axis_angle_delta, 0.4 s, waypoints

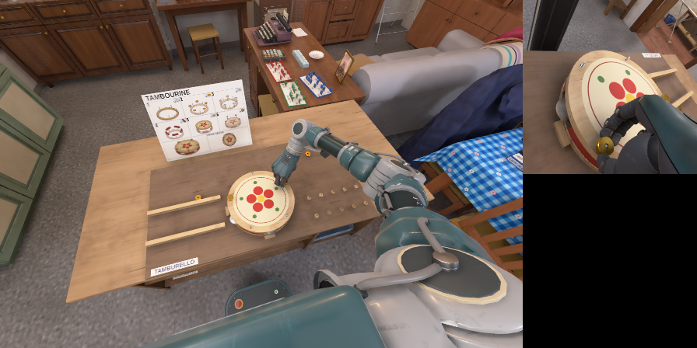R 485 -221 77, 0 -1 -100, -56 83 -1, 16, tips 14 32 123, 24 64 125, 6 63 124, -9 40 64, -22 40 57. Base. Camera 123 -23 763, 52 -14 -84, -27 -96 0

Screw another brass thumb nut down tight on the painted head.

position: -0.1 0.1 0.2; rotation: 0.01 -0.01 -1.00 47.7; gripper: 0.1; thumb: 0.5 2.5 -0.9; index: -0.2 -1.3 -0.5; middle: 0.0 -1.2 -0.6; ring: 0.0 0.0 -0.4; little: 0.1 0.1 -0.3
base: 0.0 0.0 -0.1
